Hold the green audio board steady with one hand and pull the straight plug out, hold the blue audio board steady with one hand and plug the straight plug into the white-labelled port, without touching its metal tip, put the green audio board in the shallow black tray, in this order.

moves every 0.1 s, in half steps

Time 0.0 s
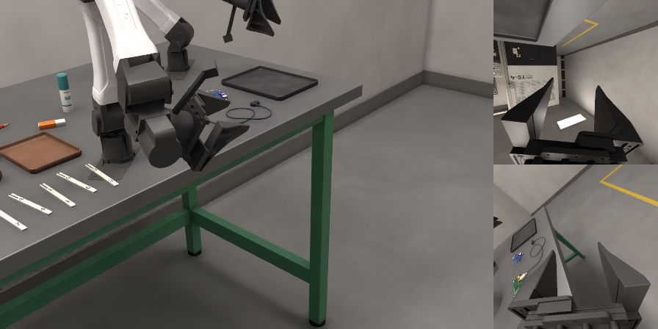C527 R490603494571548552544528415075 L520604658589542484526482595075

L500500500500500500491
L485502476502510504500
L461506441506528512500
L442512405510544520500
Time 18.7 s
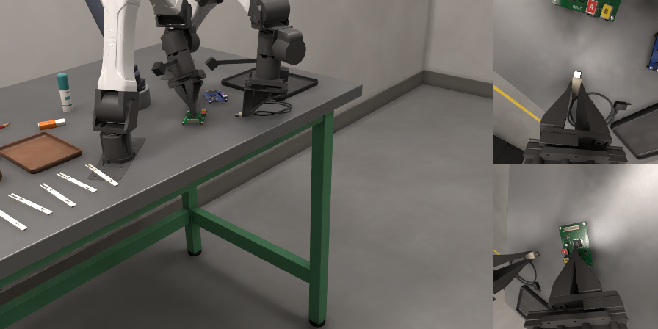C527 R461630573533591476408537513000 L493630569487599503503498600014

R457568543523512531500 L424492504509508530500
R457566543523510529500 L458490503506504518500
R457566545 L480494500
hold
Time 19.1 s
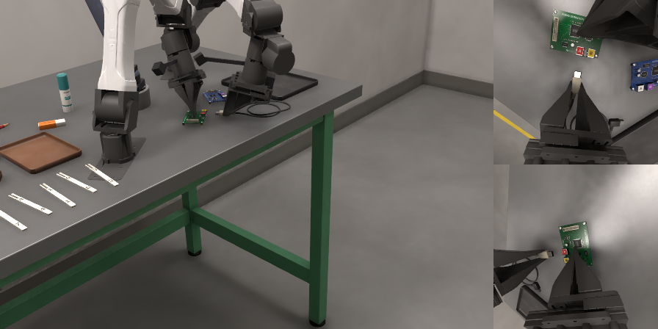C527 R462629573533591475408537513000 L484629569475596508507494600014

R457568547525510529500
hold
R459560543523508527500 L498498498
R479530525514504514500 L496490500496500498500
R496498506504502502500 L496476502492500494500
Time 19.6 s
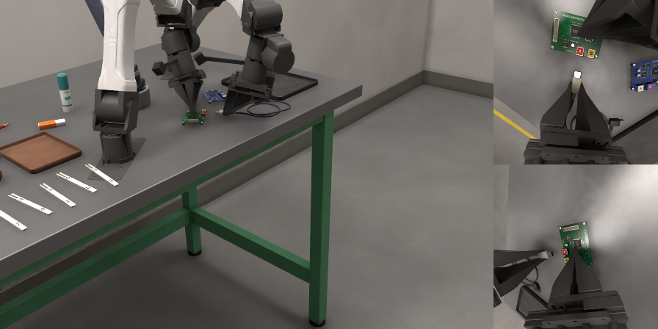C527 R462629573533591475408537512000 L484629569476597507507495600014

R496482504502500500500 L502448510482496490500
R488470508 L510418518472494489500
R478466519510500502500 L515390526462492487500
R475464525514498500500 L523376531458492485500
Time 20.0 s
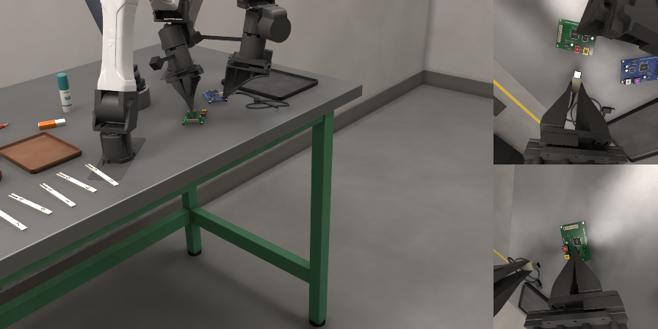C527 R460625573534591475408538512000 L486615572482598489503512599014

R489470532518494494500 L531372537460490483500
R505480544524488485500 L537376545464488485500
R519486550530484479500 L540384563470484489500
R525490551531480477500 L538390581476480491500
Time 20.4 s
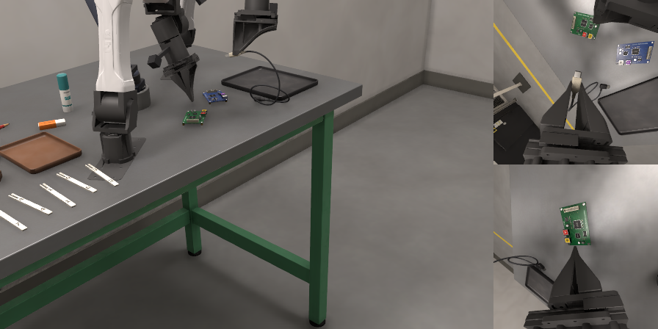C527 R461621580543590490411544511000 L493595580493594467497532595014

R525492549531480477500 L530396593484474494500
R525494549531480477500 L522406599492470498500
R519492550531480477500 L510450600504470506500
R517492550533480477500 L502502594514472514500
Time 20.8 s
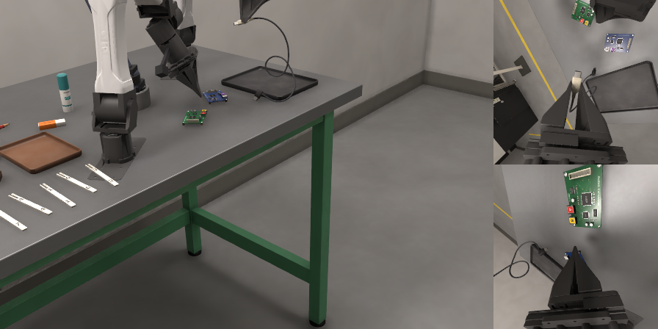C527 R465620588555583512416554510000 L497582596499593464482535592014

R515490552533480477500 L492562564522480519500
R517490550533480477500 L481606532529490523500
R519494550532482479500 L478628511529496523500
R519500546528484481500 L484638498529498523500
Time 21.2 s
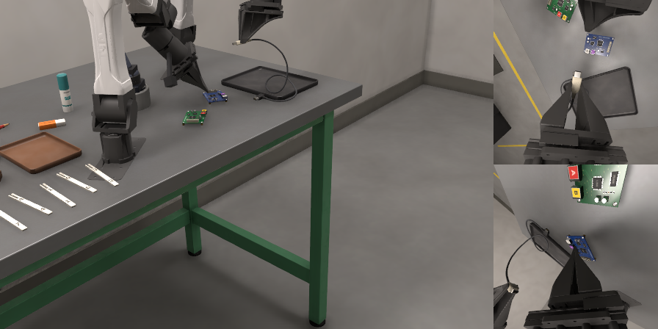C527 R469619597563571533423562513000 L495599602489597479472517595013

R521516536520488486500 L486636496529498523500
R525530525512492492500 L486632496529500523500
R522538517 L488616498526500519500
R520536512 L490596498520500516500
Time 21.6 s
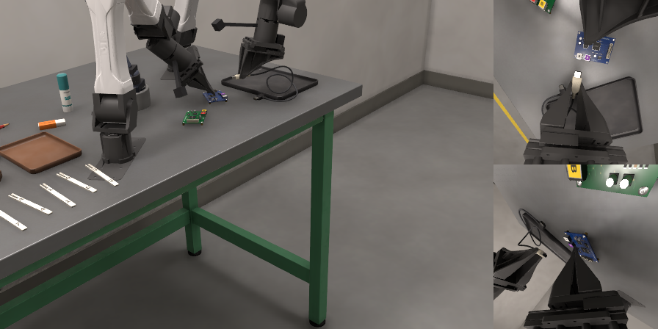C527 R472623602565565541426565514000 L493620601477597494471499596013

R510526506 L494562498514500510500
hold
hold
hold
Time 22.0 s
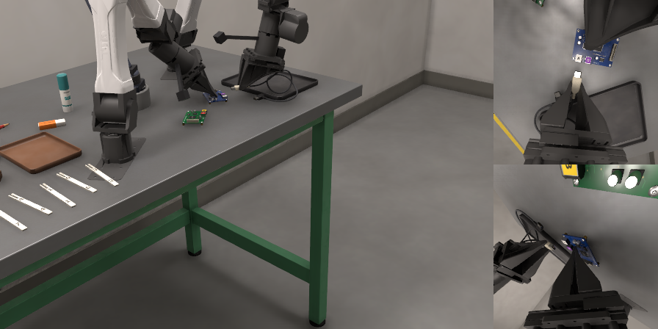C527 R473625602565564541426565515000 L492625601474597498471494596013

R492500494498498500500 L496516498502498500500
R482496490 L492524496
R482500488 L488528496504498502500
R484508492 L488526496502498502500
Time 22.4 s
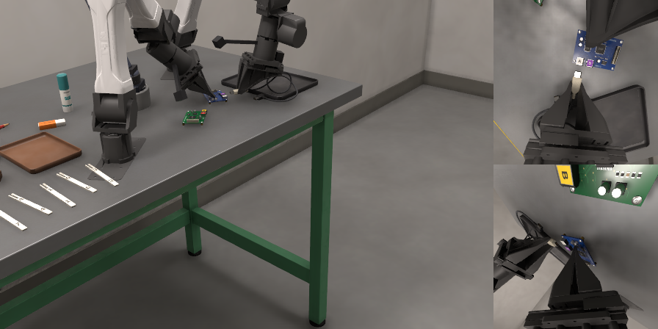C527 R471625601565565541426566514000 L491628600474596498470493595013

R486518492496498504500 L490520496
R486528486492498508500 L492516496
R484534482488496510500 L494512498
R481540476486496510500 L496508500500500502500
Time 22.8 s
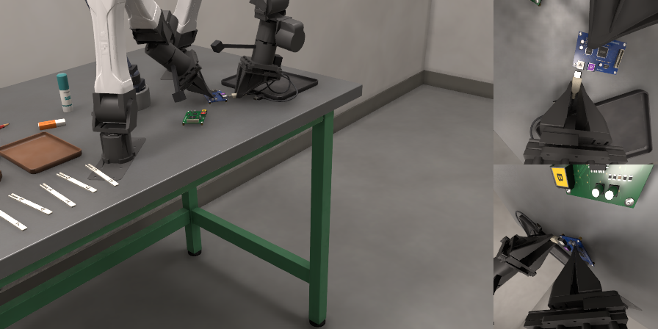C527 R470626601564565541425565513000 L490630600474597498470494595013

R481540474484496510500
R483540474
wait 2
R471560461476494517500 L494502500502500504500
R463578447469492523500 L490500500
R462588435463494525500 L488500500500500506500
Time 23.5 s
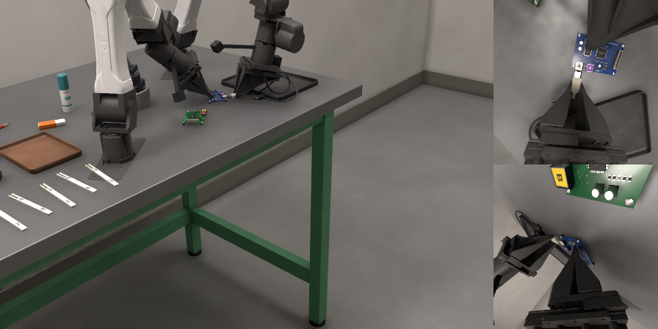C527 R470626602563565542425565513000 L489630600473596499470493595013

R466596423459496527500 L490502500500500506500
R466602415455496527500 L486502500500500508500
R464604411453496529500 L480500500500500510500
R464604411 L474496501500500512500
R464604411 L468494501500500514500
L468494501500500516500
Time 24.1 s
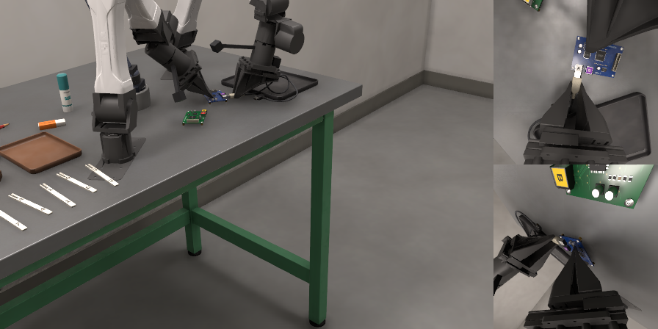C527 R470626601563566541424564513000 L488630600471596498470492595013

L468494501
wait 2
R459624383441500533500 L432486508507502528500
R457640359431502538500 L394476515511504544500
R463638359431502536500 L366462519515504558500
R471628361435504532500 L341448524520504572500
R473624363435504530500 L329438524520502578500
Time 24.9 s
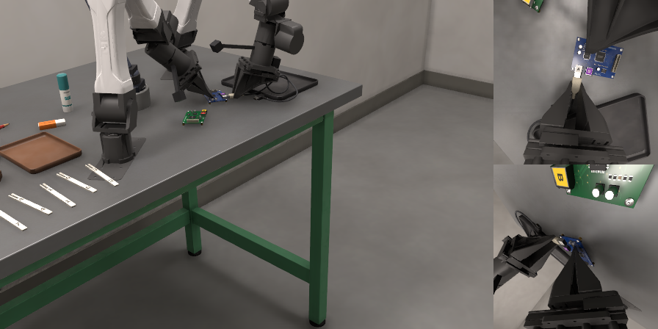C527 R470627601562567540424564511000 L487630600470595499470491595013

L319430524522500581500
L315428525522504585500
L317428524520508588500
L317424526520502588500
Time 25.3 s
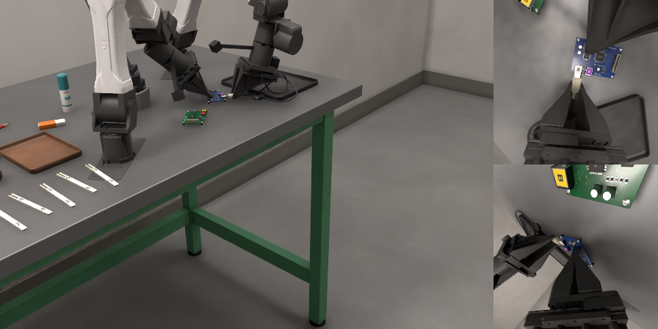C527 R469628600562568539424564510000 L486630600469595500471491595013

L317422530522494587500
L315424531524498587500
L315426531524504589500
L317424530522504589500
L319422528520500588500
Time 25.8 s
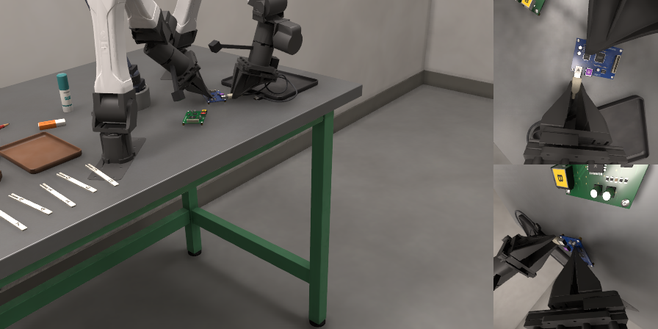C527 R469628600562568539424564510000 L486630600469595499470491595013

hold
L319422530
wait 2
R473632361437506534500 L307416525522500591500
R468640357433506536500 L296410523522502593500
R468638357 L294414521522504595500
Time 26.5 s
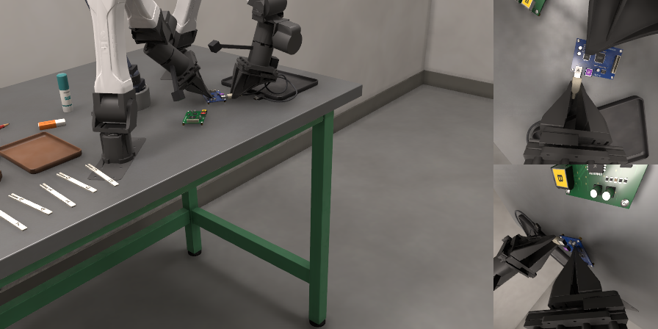C527 R468628600562568539424564509000 L486630600469595499470491595013

R470640357435506536500 L298416523522506593500
L305416525522498593500
L305414527522492593500
L305416527522496595500
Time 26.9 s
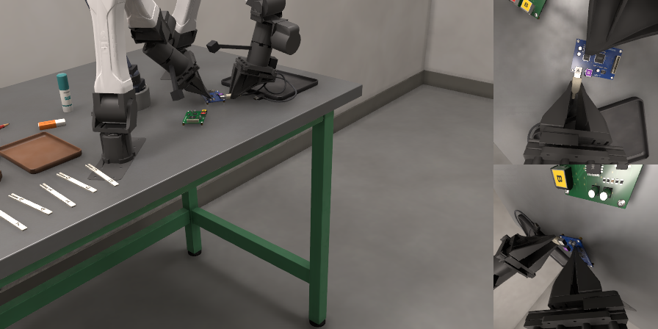C527 R468628600562569538424564508000 L485630600470595499470491595013

L305416527522504595500
L309414527522502595500
L311412525520498596500
L313412525520496594500
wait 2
L311412527520496596500
R471636361437506536500 L307412525520498594500
R467636361435504536500 L300414521518502594500
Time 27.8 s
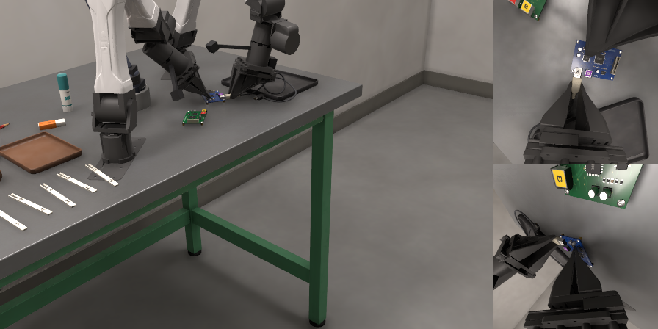C527 R468628600562569538424564508000 L485630600470595499471491595013

R465638359 L298414521
L301416525520494594500
L305418527522494593500
R469636363 L305420527524500593500
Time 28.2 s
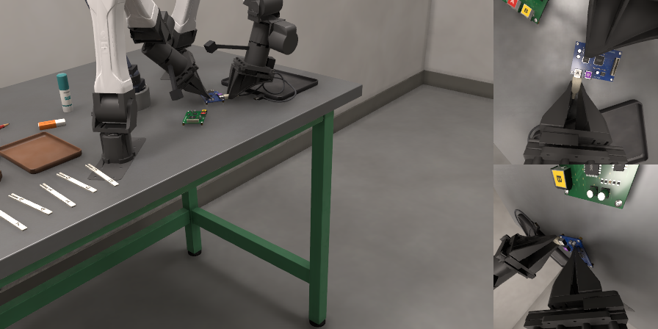C527 R467628600562569538424565507000 L484630600470595499470492595013

hold
L309416525520500596500
L309416525520496596500
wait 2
R461618383445502535500 L374446515510498562500
R458600405451498533500 L438472506503498532500
R458580429461496529500 L478486505500498514500
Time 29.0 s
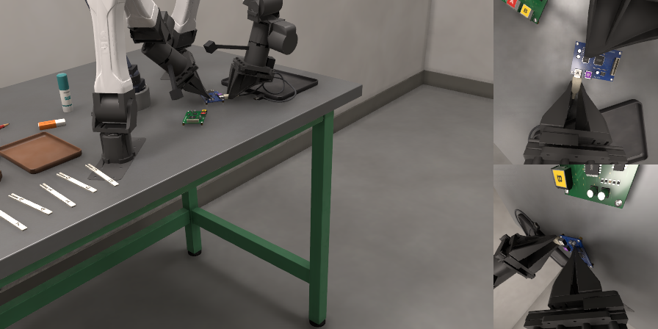C527 R468627601563568538425565507000 L485630599471596499470492595013

R461562451469494523500 L508496506500498500500
R459556459473492523500 L522500507502498494500
R463550465476492521500 L524500507502498494500
R476526481486496512500 L500498506502500502500
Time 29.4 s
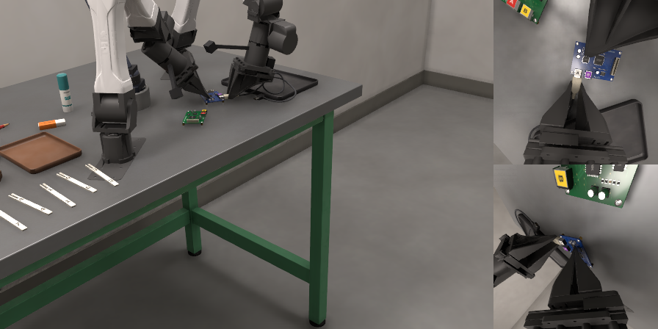C527 R468626601563568538425566507000 L486630599472596499469492595013

R486498492496498504500 L478496507502502512500
R484474482498498504500 L488498506502502508500
R483456468 L506498504502500500500
R487458470 L512500502
